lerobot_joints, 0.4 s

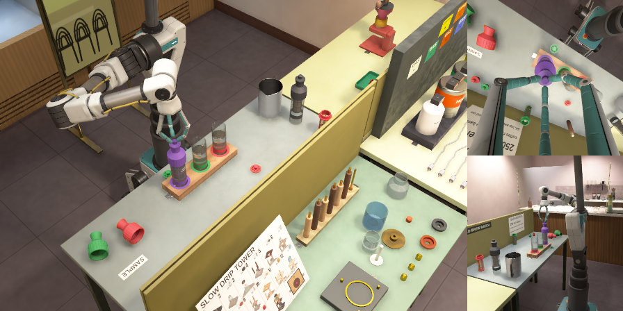R joints 127 68 -96 110 -72 107 134, 425 -294 277, 0 1 -100, 1 100 1, 19, tips 0 -17 199, 14 7 199, -14 7 199. Torso joints 265. Base. Camera 1445 -1083 1546, -46 50 -73, 74 67 -1
{"j1.pos": 126.6, "j2.pos": 68.4, "j3.pos": -95.7, "j4.pos": 109.9, "j5.pos": -71.6, "j6.pos": 106.9, "j7.pos": 134.1, "grip.pos": 11, "thumb_x.pos": 0.0, "thumb_y.pos": -16.7, "thumb_z.pos": 198.6, "index_x.pos": 14.0, "index_y.pos": 7.3, "index_z.pos": 198.6, "middle_x.pos": -13.8, "middle_y.pos": 7.5, "middle_z.pos": 198.6, "t1.pos": 265.4, "forward.pos": 0.0, "left.pos": 0.0, "turn_left.pos": 0.0}

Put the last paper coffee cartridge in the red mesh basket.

{"j1.pos": 128.1, "j2.pos": 67.0, "j3.pos": -94.2, "j4.pos": 107.6, "j5.pos": -70.0, "j6.pos": 109.6, "j7.pos": 134.0, "grip.pos": 15, "thumb_x.pos": 0.0, "thumb_y.pos": -19.7, "thumb_z.pos": 199.6, "index_x.pos": 17.1, "index_y.pos": 9.9, "index_z.pos": 199.3, "middle_x.pos": -17.4, "middle_y.pos": 10.5, "middle_z.pos": 199.7, "t1.pos": 265.5, "forward.pos": 0.1, "left.pos": 0.0, "turn_left.pos": 0.0}
